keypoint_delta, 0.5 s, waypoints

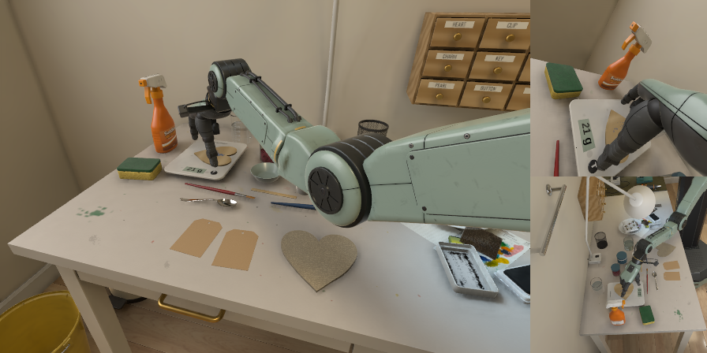R -165 342 726, -8 99 14, -50 -16 85, 82, tips 19 -12 148, 20 125 148, 8 53 88, -13 49 79. Camera 403, 0 51 86, 100 0 0

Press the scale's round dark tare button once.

R500507497500501499495496507t500499500i500500501m500500501r500500501
